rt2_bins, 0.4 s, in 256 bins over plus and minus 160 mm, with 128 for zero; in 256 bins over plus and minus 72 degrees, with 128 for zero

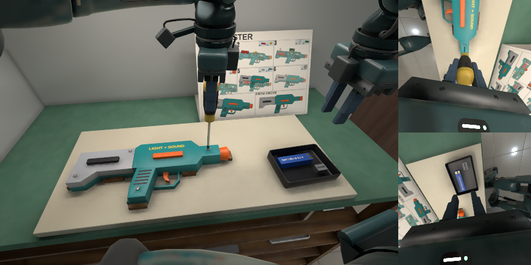R 316 -394 221, 0 0 -100, -98 20 0, 30. L 432 -166 226, 1 0 -100, 91 -41 1, 29. Base. Head -19 43. Camera 107 -27 460, 69 -24 -68, -33 -95 0

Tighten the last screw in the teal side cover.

0 128 128 128 128 128 128 186 128 129 126 128 128 61 254 128 128 128 128 128
